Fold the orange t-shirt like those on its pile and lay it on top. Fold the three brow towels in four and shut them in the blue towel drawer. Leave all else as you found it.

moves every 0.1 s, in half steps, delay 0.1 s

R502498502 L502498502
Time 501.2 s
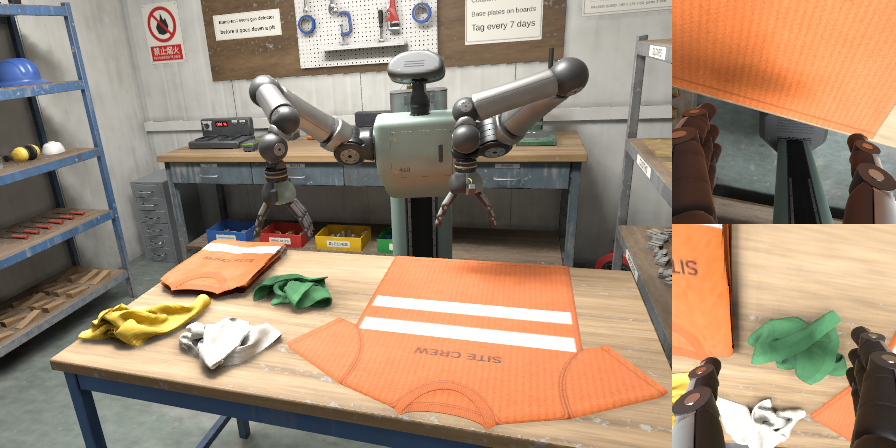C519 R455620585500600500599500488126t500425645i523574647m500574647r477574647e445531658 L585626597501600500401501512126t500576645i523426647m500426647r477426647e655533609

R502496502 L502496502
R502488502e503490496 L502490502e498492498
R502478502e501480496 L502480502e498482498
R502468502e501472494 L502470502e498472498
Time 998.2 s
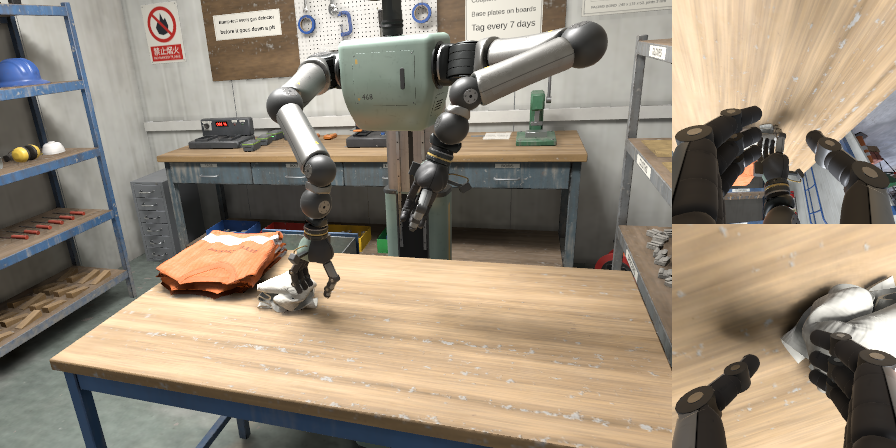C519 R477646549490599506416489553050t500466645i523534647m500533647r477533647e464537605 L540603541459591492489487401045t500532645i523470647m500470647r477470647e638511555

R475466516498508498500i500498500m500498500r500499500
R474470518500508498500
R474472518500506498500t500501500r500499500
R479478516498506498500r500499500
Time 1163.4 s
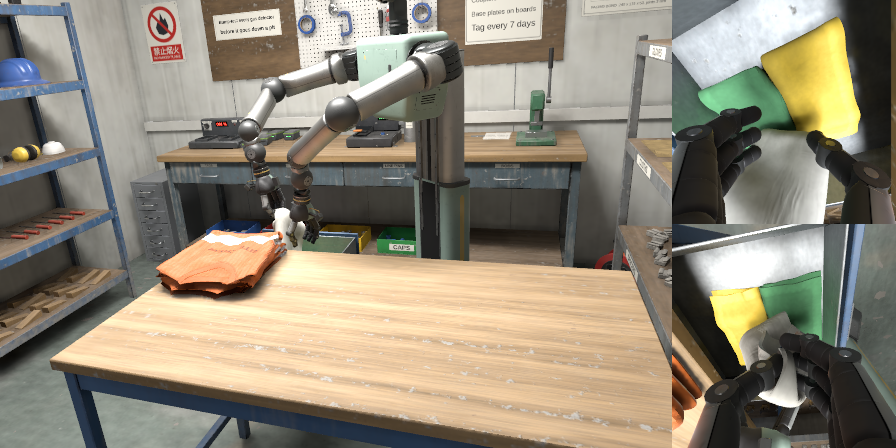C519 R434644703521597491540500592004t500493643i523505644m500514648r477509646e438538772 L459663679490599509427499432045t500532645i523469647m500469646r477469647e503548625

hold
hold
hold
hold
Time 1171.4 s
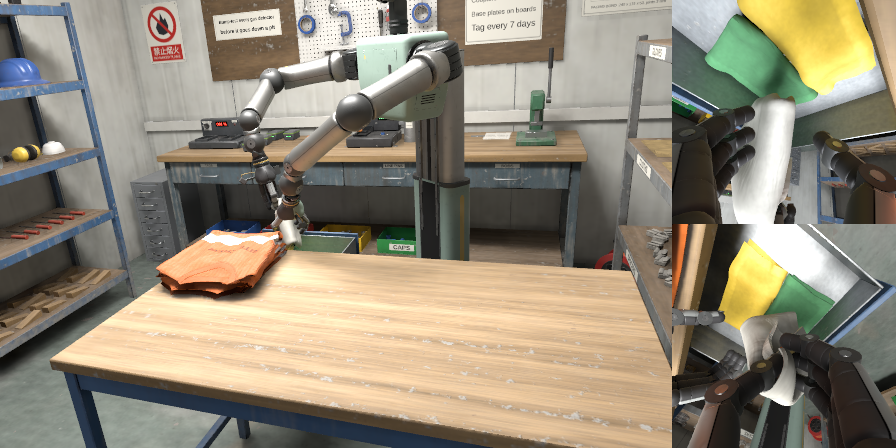C519 R435635704522597488469518593004t500493643i523505644m500514648r477509646e438530775 L449652678485584552410510458059t500539645i523463647m500463646r477463647e512545607

hold
hold
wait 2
L501504504
L502512511t500498500i500502500m500501500r500502500
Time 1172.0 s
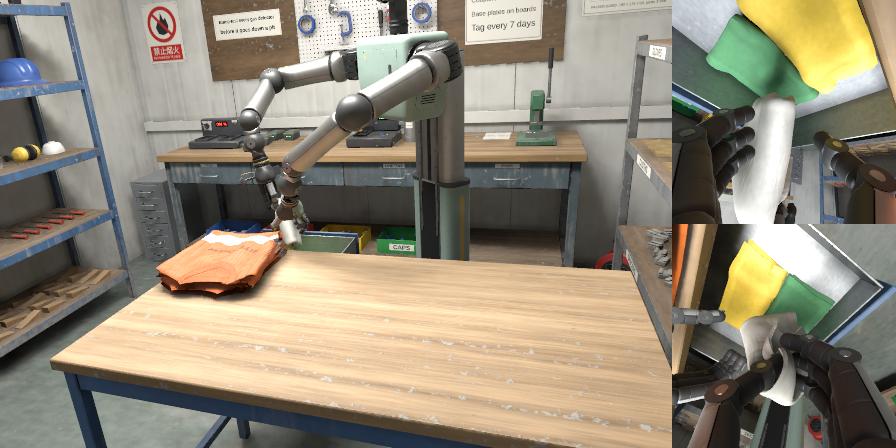C519 R435635704522597488469518593004t500493643i523505644m500514648r477509646e438530775 L449652678485584553410510458059t500539645i523463647m500463646r477463647e511545607

L503520515t500497500i500501500r500501500
L503524517t500493500i500503500m500503500r500503500
L503526517t500498500
L501524514t500497500
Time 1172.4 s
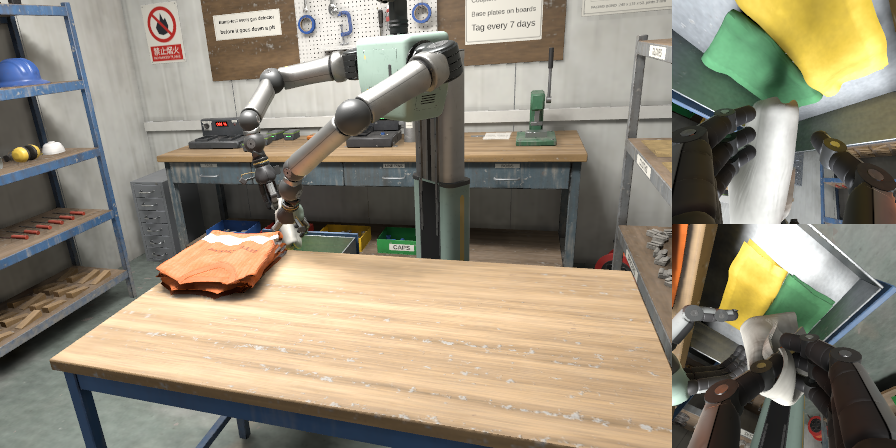C519 R435635704522597488469518593004t500493643i523505644m500514648r477509646e438530775 L448657682485584553410510458054t500536645i523464647m500464646r477464647e511549611

L502520513t500499500
L502514511t500498500i500501500r500501500
Lt500493499i500504500m500503500r500504500
Lt500499500i500501500m500500501r500501500
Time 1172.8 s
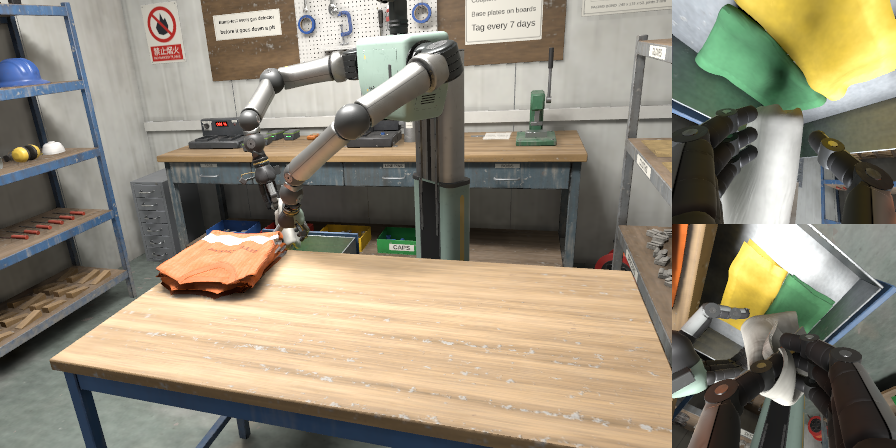C519 R435635704522597488469518593004t500493643i523505644m500514648r477509646e438530775 L448661684485584553410510458051t500534645i523466647m500465646r477465647e510552614

Lt500499500i500501500m500501500r500501500
Lt500500501i500503500m500504500r500503500
Lt500497500i500502500m500502500r500502500
Lt500499500i500501500r500501500
Lt500498500i500503500m500503500r500503500
Li500501500m500501500r500501500
Lt500494499i500503499m500503499r500503499
Lt500498500i500503500m500503500r500503500
Lt500497500i500502500m500502500r500502500
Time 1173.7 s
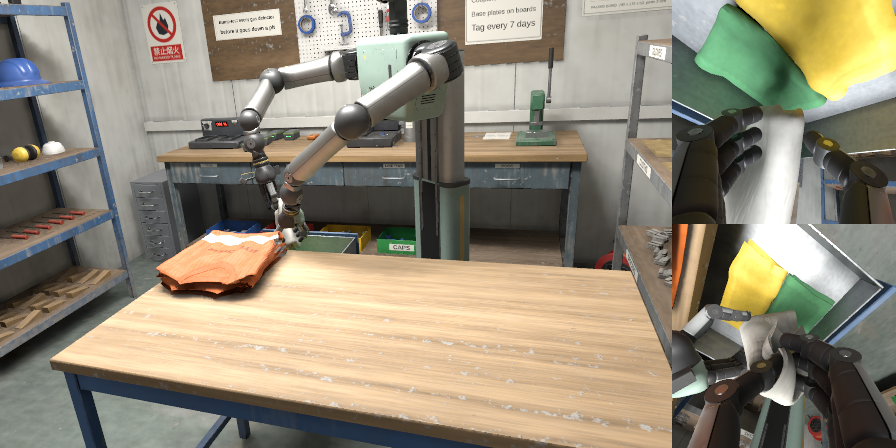C519 R435635704522597488469518593004t500493643i523505644m500514648r477509646e438530775 L448661684485584553410510458040t500528645i523471646m500470646r477471646e510552614

Lt500494499i500504500m500504500r500504500
Lt500488497i500507499m500506499r500507499
Lt500487497i500507499m500507499r500507499
Lt500489497i500507499m500507499r500507499
Lt500492498i500506499m500506499r500506499
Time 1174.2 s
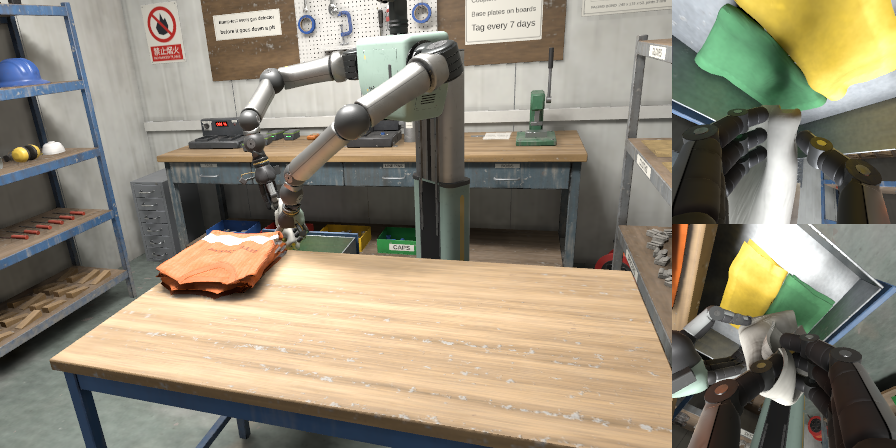C519 R435635704522597488469518593004t500493643i523505644m500514648r477509646e438530775 L448661684485584553410510458025t500519643i523477646m500476646r477477646e510552614

Lt500494498i500506499m500506499r500506499
Lt500495499i500505499m500505499r500505499
Lt500495499i500504499m500505499r500504499
Li500504499m500505499r500504499
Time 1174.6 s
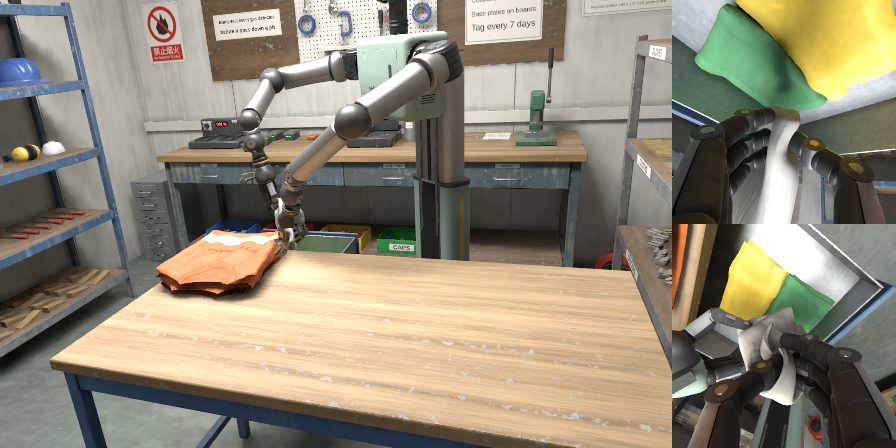C519 R435635704522597488469518593004t500493643i523505644m500514648r477509646e438530775 L448661684485584553410510458013t500512641i523483645m500482645r477483645e510552614

Lr500503500
Lt500496499i500503500m500505499r500503500
Li500503500
Lt500495499m500505499r500503500
Li500503499m500506499
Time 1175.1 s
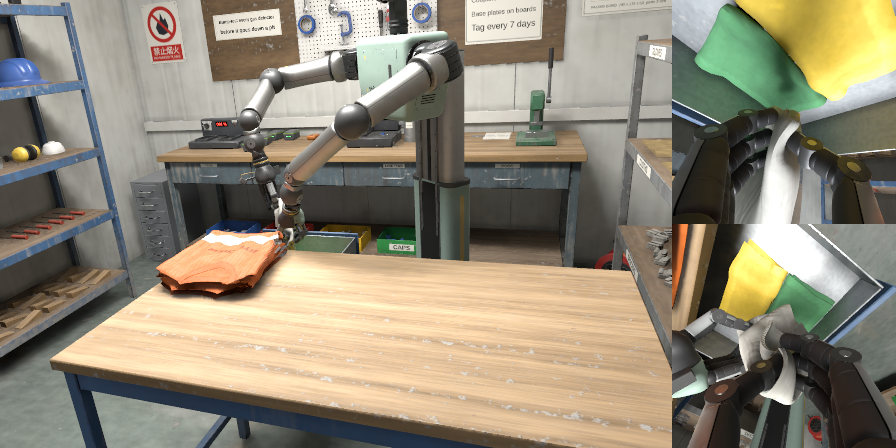C519 R435635704522597488469518593004t500493643i523505644m500514648r477509646e438530775 L448661684485584553410510458010t500511641i523486645m500483645r477486645e510552614

Lt500495499i500503499r500503499
Li500504499r500503499
Lt500494498m500507498r500503499
Lr500503499
hold
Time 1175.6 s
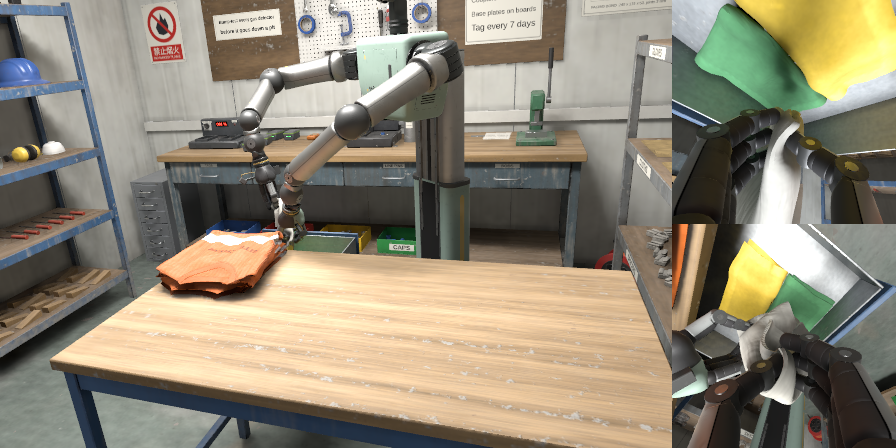C519 R435635704521597488469518593004t500493643i523505644m500514648r477509646e438530775 L448661684485584553410510458009t500510642i523487645m500483646r477487645e510552614

Lr500503499
L504498501
R502502500502506500500 L508498501494492499500
R502506502504512501500 L514496502489486496500
R503508505504514499500 L517492505487482496500
R503510505504514499500 L519490506487482496500
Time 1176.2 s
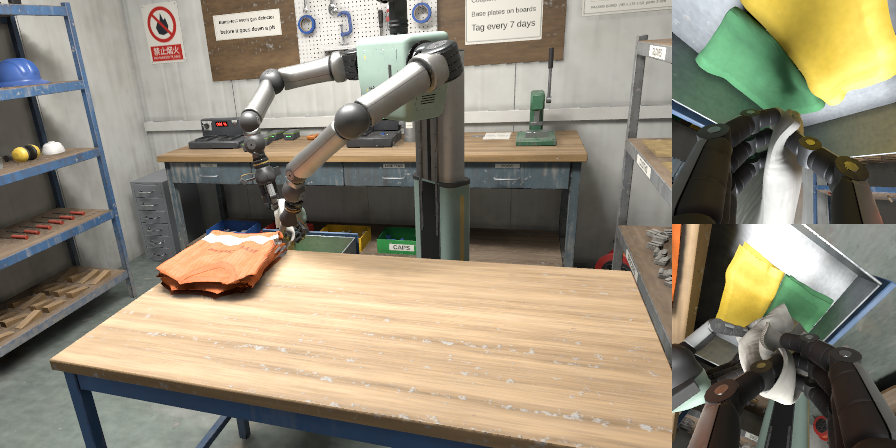C519 R435637704521597489474516595004t500493643i523505644m500514648r477509646e438531775 L450661684483587547413509452009t500510642i523487645m500483646r477488645e510552614

R501512504504516501500 L523490506485482495500i500503499
R501512504504516501500 L525490507485482495500m500507498
R503514507504514499500 L527490509485482495500t500494498
R503516507504514499500 L525492509487482494500
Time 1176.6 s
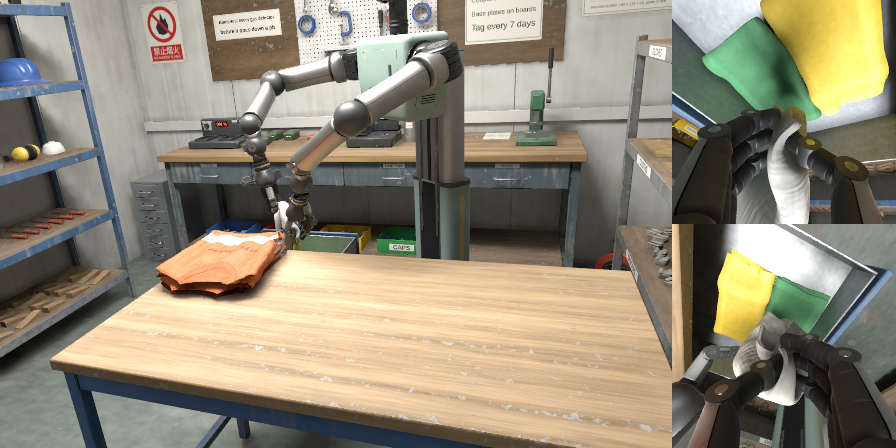C519 R434640706520597490486513598004t500493643i523505644m500514648r477509646e438532775 L454659686481592534421506439009t500510642i523488645m500483646r477488645e509550614

R501516504504514501500 L525492509487482494500e486492520
R501516504506516501500 L527492509485482495500i500503499m500508498
R501516504506516499500 L525494509485482495500r500503499
R501514504504514499500 L523494510487482494500t500493497
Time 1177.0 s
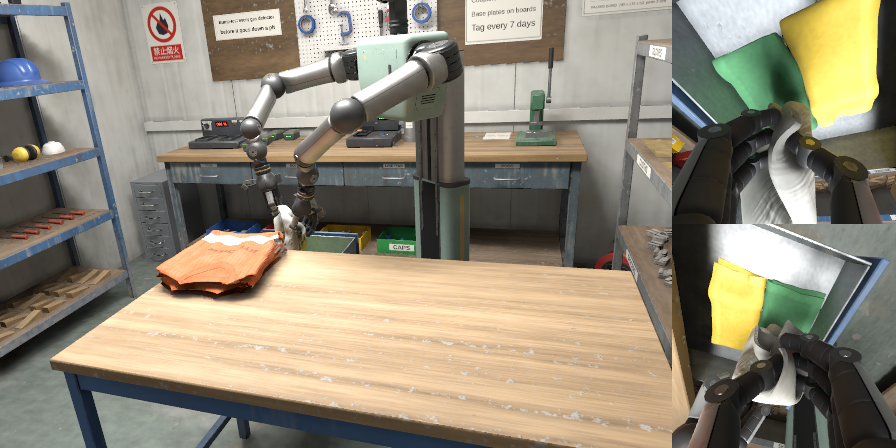C519 R434644707519598491497509600004t500493643i523505644m500514648r477509646e438535775 L459658687481596522430502429009t500510642i523488645m500483646r477488645e507548617

R501514504504514501500 L521496508489482492500
R499516506504514501500 L518496511493484493500
R499518506504514501500 L518496511496484491500
R497518504504514501500 L520496512494482491500
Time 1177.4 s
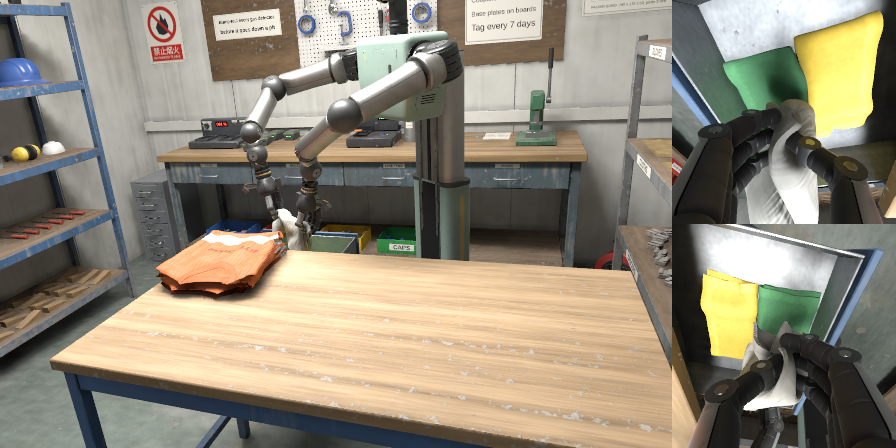C519 R434648708519598492507506600004t500493643i523505644m500514648r477509646e438537774 L463657689484598513440501420009t500510643i523489645m500484646r477489645e505549622

R497518504504514501500 L520498514494482491500
R497518506504514501500 L520496516496484491500
R497518506502514500500 L518496513496484491500
R497516504502512500500 L518498513496484491500
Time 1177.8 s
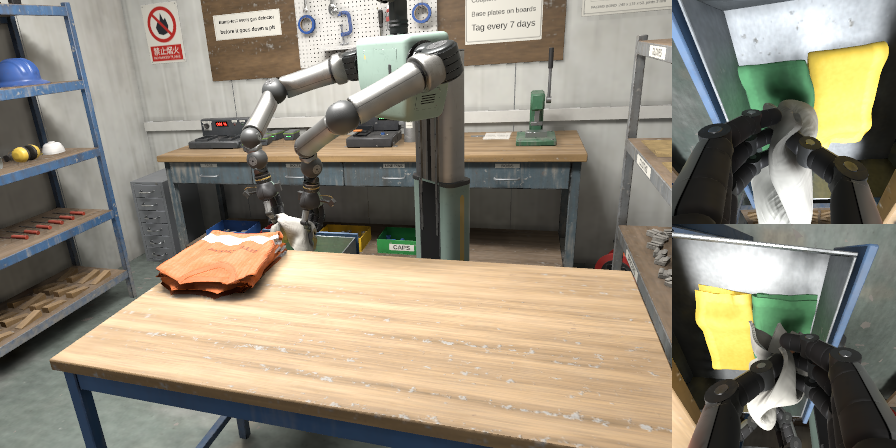C519 R432652709518598493518504598004t500493643i523505644m500514648r477509646e439540773 L467657692490599507451501413009t500510643i523489645m500484646r477489645e503551628

R499516504504512501500 L516498513494482491500
R500512502504514501500 L514496513494482491500
R497508504504514501500 L511498508496484491500
R498506502504512501500 L509498506495484493500
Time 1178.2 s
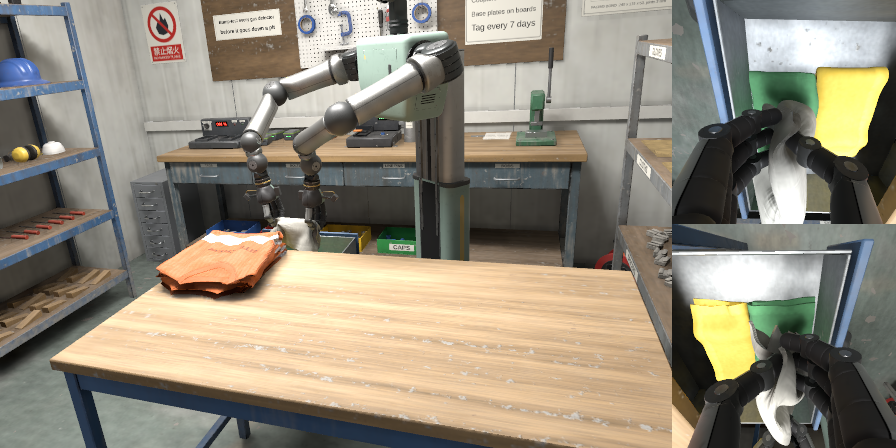C519 R431656710517598494527501596004t500493643i523505644m500514648r477509646e439542772 L469656695496600502462500407009t500510643i523489645m500484646r477489645e502552634

R502504500502508500500 L508498503497490495500
hold
hold
hold
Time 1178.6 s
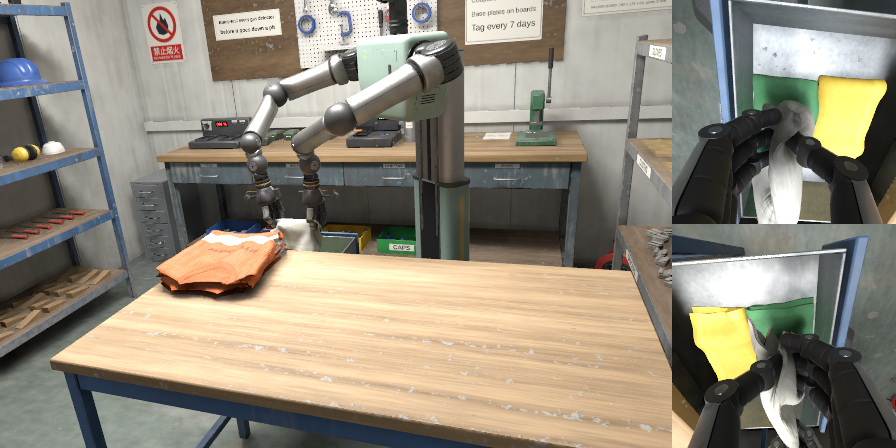C519 R431657711517598494532500595004t500493643i523505644m500514648r477509646e440543772 L470657696499600500468500405008t500510643i523489645m500484646r477489645e502553637

hold
hold
hold
hold
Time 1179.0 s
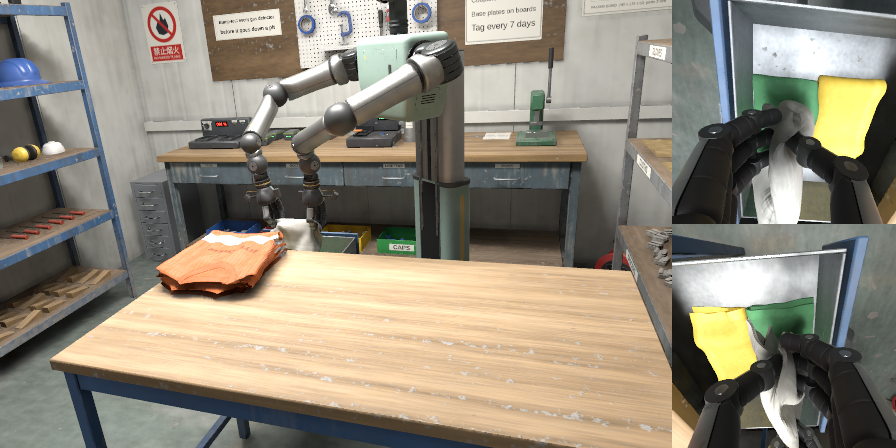C519 R431657711516598494532500595004t500493643i523505644m500514648r477509646e440543772 L470657696499600500468500405008t500510643i523489645m500484646r477489645e502553637

hold
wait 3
R504498503508500501500 L504498503506500499500
R505500507513500504500 L505500507511500496500
R506500509517500505500 L507502507514498492500
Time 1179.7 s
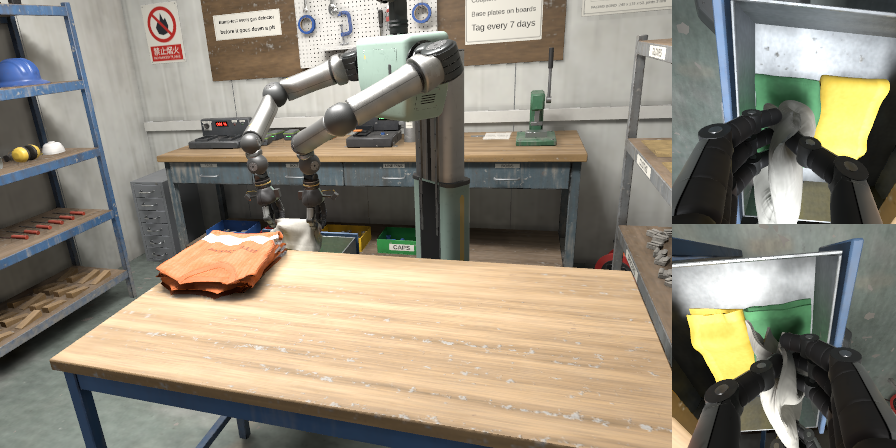C519 R431657711516599498532497595004t500493643i523505644m500514648r477509646e439543771 L470657696500600503468503405008t500510643i523489645m500484646r477489645e502553636

R508502514517500505500 L508502510512500492500i500503500
R509502516517500505500 L510502514511500494500
R509502518517498505500 L511502516513500494500i500503499
R509502518515498505500 L512502514514498492500
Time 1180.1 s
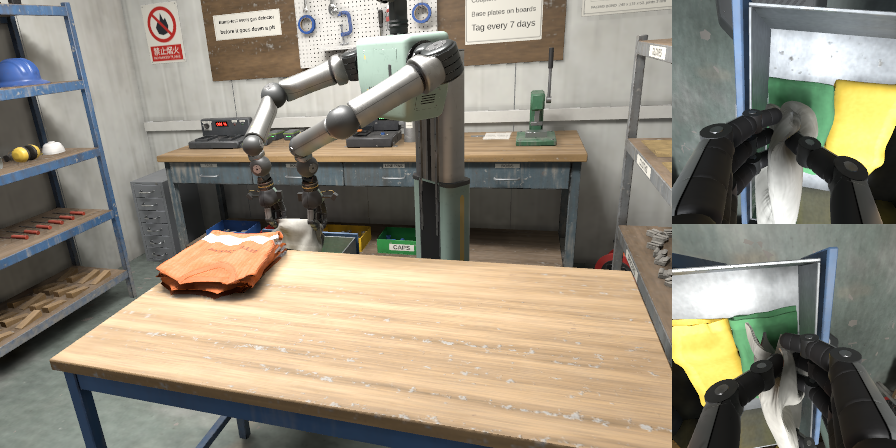C519 R433658715512599510532486594004t500493643i523505644m500514648r477509646e439543766 L472657699505599512468513406008t500510642i523489646m500484647r477489645e503555635

R507502516515500505500 L510502512512500492500
R507502516517500505500 L508502514511500494500i500503499
R508502514517498505500 L508502514513500494500r500503499
R506502511517500505500 L508502510514500492500
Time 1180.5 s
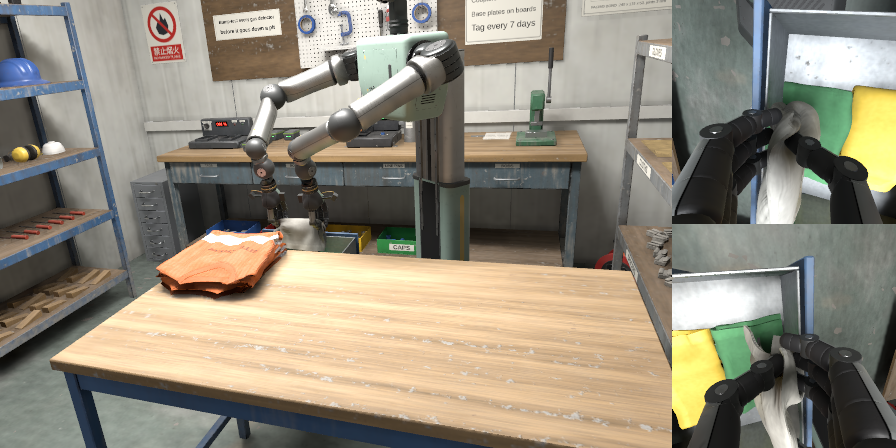C519 R434659719508597522532476592004t500493643i523505644m500514648r477509646e438544761 L473658703510597521470523408008t500509642i523489645m500483647r477489645e505557634

R507500507515500505500 L508502503512500492500
L504500501
R502498500504500501500
R502498500 L504498501502500500500
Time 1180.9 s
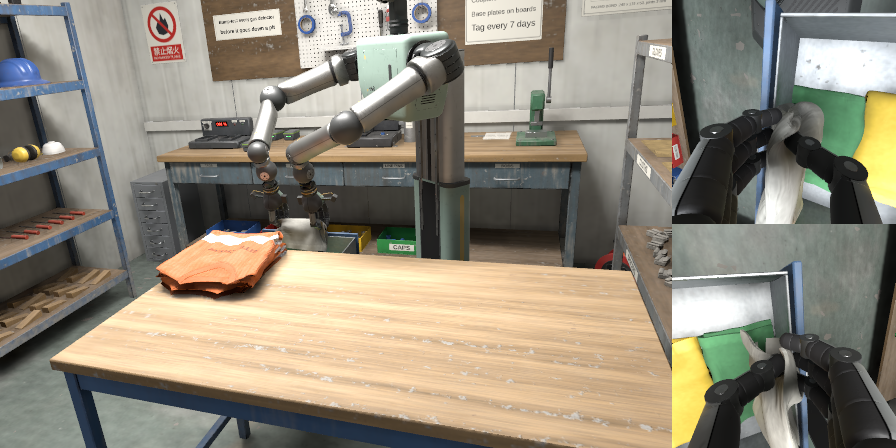C519 R434659720505595530532470590004t500493643i523505644m500514648r477509646e439545755 L474659704515595527471530409008t500509642i523489645m500483647r477488645e506559633

hold
L502498498
hold
hold
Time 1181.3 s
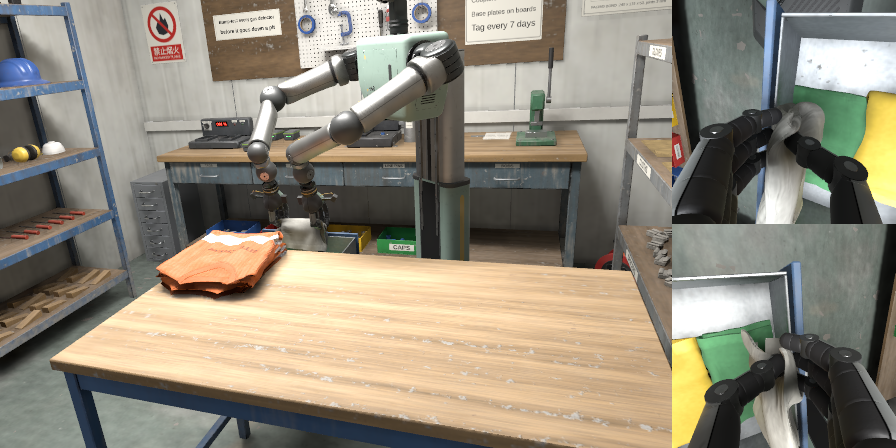C519 R434659720505595531532469590004t500493643i523505644m500514648r477509646e439545754 L474659704515595528471531410008t500509642i523489645m500483647r477488645e506559632

hold
hold
hold
hold
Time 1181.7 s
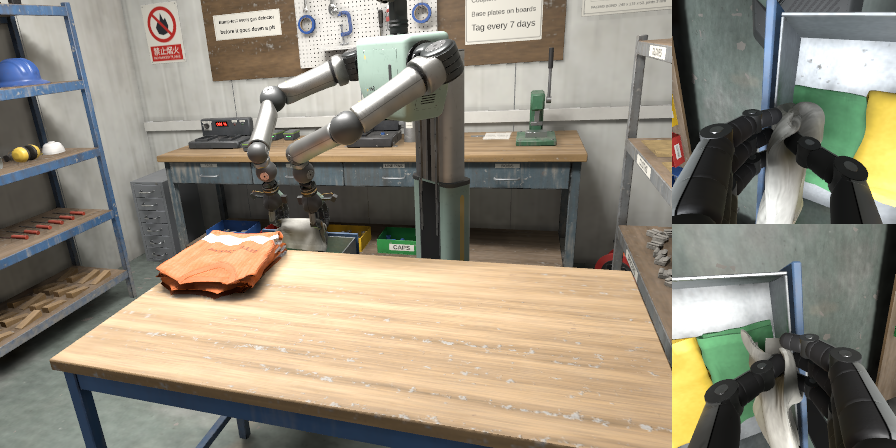C519 R434659720505595531532469590004t500493643i523505644m500514648r477509646e439545754 L474659704515595528471531410008t500509642i523489645m500483647r477488645e506559632

hold
hold
R502504498504500499500 L502506498502498500500
R502512498507500497500 L502512498506498499500
R502518498509500497500 L505518497509500497500
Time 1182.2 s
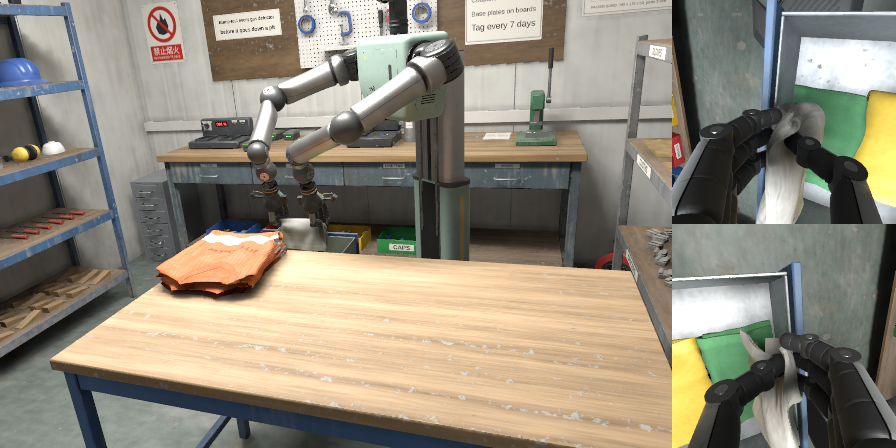C519 R434659720506595532532468589004t500493643i523505644m500514648r477509646e439546753 L474659704515595528471531410008t500509642i523489645m500483647r477488645e506559632

R502520498509500497500 L503522496511500496500
R502522500509500497500 L502524498511500498500
R502522500509502497500 L502522498509500497500
R503522496506502499500 L503522496
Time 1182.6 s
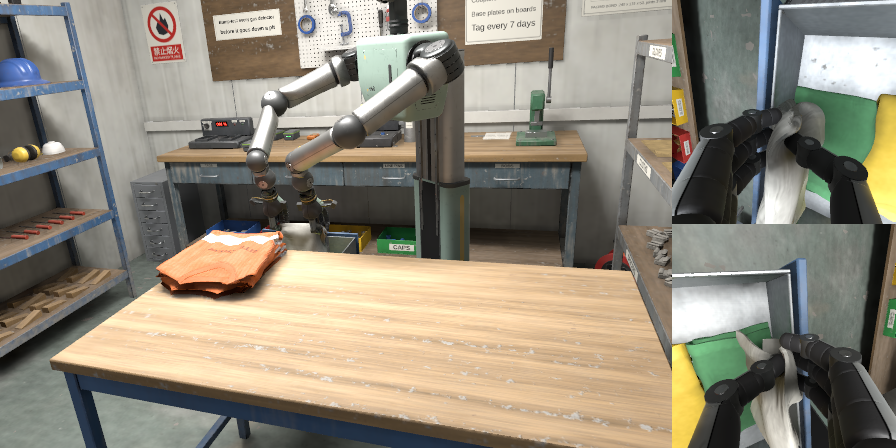C519 R434664720508592538531462587003t500493643i523505644m500515648r477509646e441550746 L474664704517592535472539412008t500509642i523489645m500483647r477488645e508563632

R501520494 L501520494502498500500
R500518490 L499520492502498500500
R498518487502500500500 L500520488502500500500
R499518486 L499518486502500500500
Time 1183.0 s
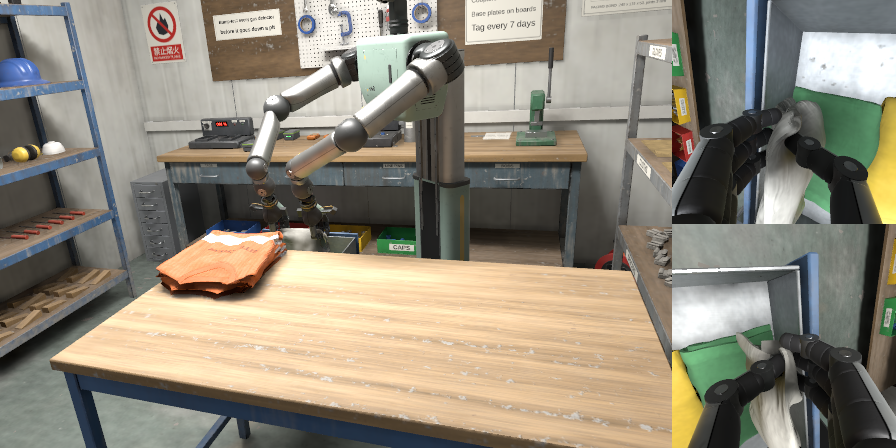C519 R434669719509591540532459586003t500493643i523505644m500515648r477509646e443553740 L474669703518591537473541413008t500509642i523489646m500483647r477488645e509565634

R497514481 L497514481502500500500
R495510481 L496510479500500500500
R495508481498500500500 L496508479498500502500
R494506477496500501500 L494506477496500501500
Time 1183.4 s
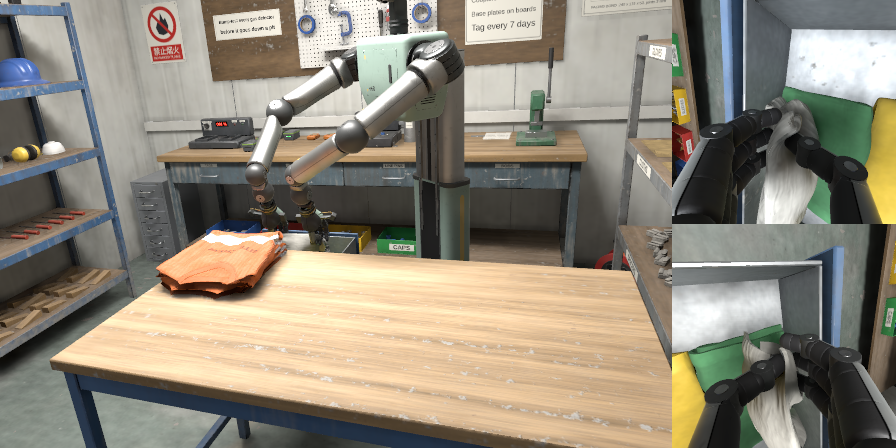C519 R432673715509591541531458585003t500493643i523505644m500515648r477509646e446557734 L473673699518591538473542413008t500509642i523489646m500483647r477488645e509566634

R493504472 L493504472496500501500
R493502470496498501500 L491502470
R492502468496500501500 L492502466498500502500
R492502468496500501500 L494504468496500501500
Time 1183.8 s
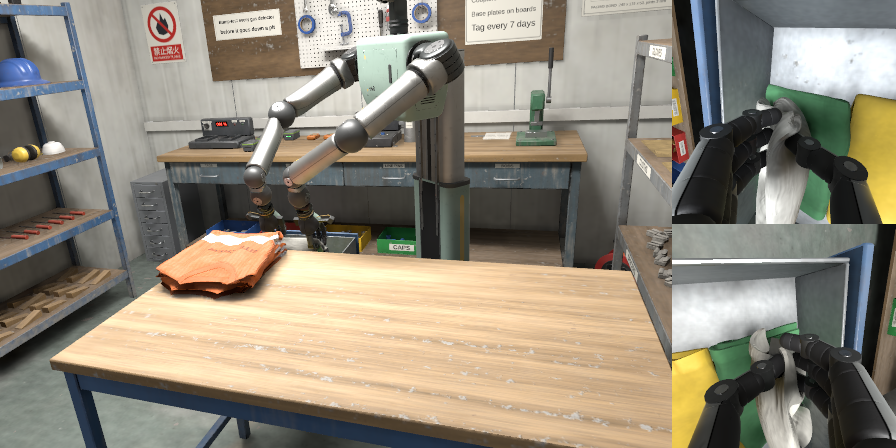C519 R430674710508592539531461587003t500493643i523505644m500515648r477509646e448558729 L470674693517592536472539412008t500509642i523489646m500483647r477488645e509566634

R493502470 L494504468496500501500
R493502472497500504500 L493504470496500501500
R493504472495500503500 L493504472496500501500
R494506475493500503500 L494506475495500503500
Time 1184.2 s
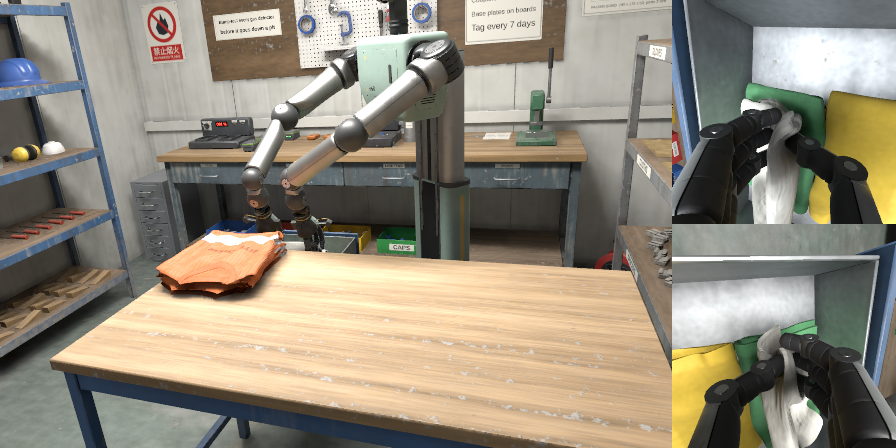C519 R428676703507593536532463587004t500493643i523505644m500515648r477509646e452559723 L468675686517593533472537411008t500509642i523489646m500483647r477488645e509565633

R494506477493500503500 L494508475493500503500
R494508477491500503500 L494508475491500503500
R494510477491500503500 L492510474491500504500
R494510477491500503500 L494512475491500504500
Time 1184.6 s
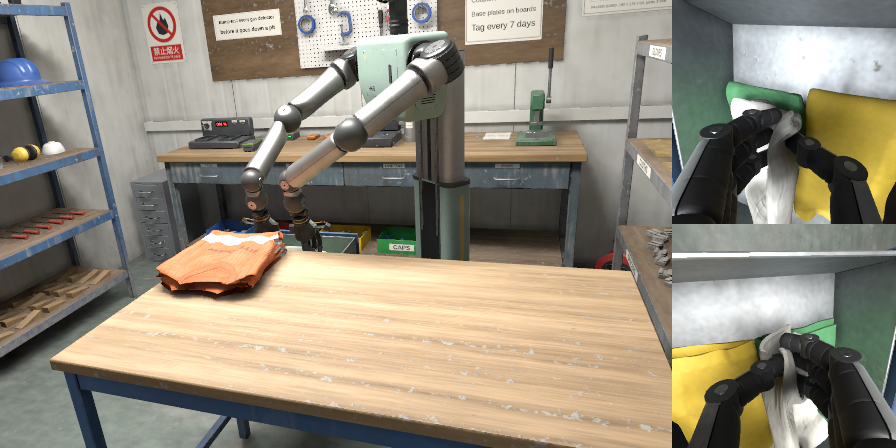C519 R426678697506595532532468589004t500493643i523505644m500515648r477509646e454561719 L466677681515595529471532410008t500509642i523489645m500483647r477488645e509564633

R494508475491498504500 L494512475491500503500
R496510477491500504500 L494510477491500503500
R498510479493500503500 L496510479491500503500
R497508483493500503500 L498510479491500504500
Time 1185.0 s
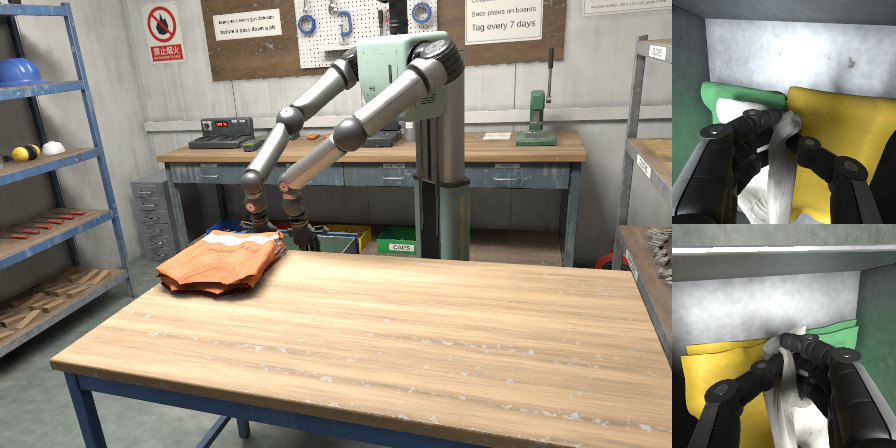C519 R424680691503597526532475591004t500493643i523505644m500514648r477509646e457562717 L464680675513597523470526408008t500509642i523489645m500483647r477488645e508565635

R497506485491500504500 L497508481493500505500
R498504487491500503500 L499506486493500503500
R499502492491500503500 L500504490491500503500
R501500496 Lm500508498
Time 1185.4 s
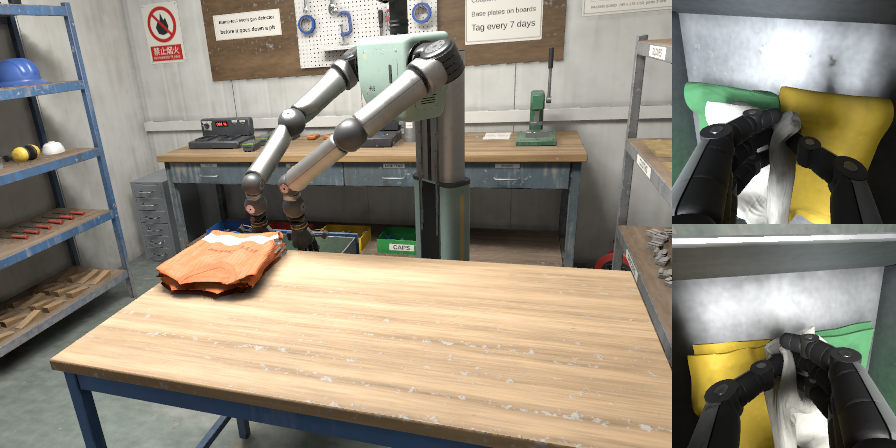C519 R423683687502598520533480592004t500493643i523505644m500514648r477509646e458563716 L463682671511598517470520407009t500510643i523489645m500484647r477488645e508565636

L502500498r500504499
hold
Lt500492497
L504498501
